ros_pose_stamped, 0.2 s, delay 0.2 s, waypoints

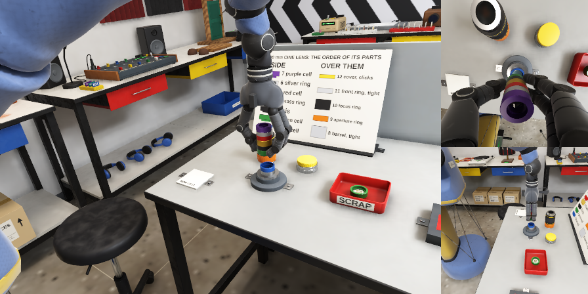R 628 -494 112, 0 1 -100, -23 -97 -1, 29, tips 0 -26 176, 15 26 178, -15 25 178. Camera -87 -674 468, 83 35 -43, 33 -93 -12
pose: {position: {x: 0.6278, y: -0.4945, z: 0.1118}, orientation: {x: -0.993, y: 0.115, z: 0.001, w: 0.007}}
gripper: {position: 0.0285}
thumb: {thumb_x: 0.0000, thumb_y: -0.0258, thumb_z: 0.1761}
index: {index_x: 0.0152, index_y: 0.0255, index_z: 0.1777}
middle: {middle_x: -0.0152, middle_y: 0.0250, middle_z: 0.1777}

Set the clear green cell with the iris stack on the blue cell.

pose: {position: {x: 0.6283, y: -0.5007, z: 0.1107}, orientation: {x: -0.993, y: 0.115, z: 0.001, w: 0.003}}
gripper: {position: 0.0140}
thumb: {thumb_x: 0.0000, thumb_y: -0.0133, thumb_z: 0.1722}
index: {index_x: 0.0152, index_y: 0.0156, index_z: 0.1748}
middle: {middle_x: -0.0152, middle_y: 0.0150, middle_z: 0.1748}
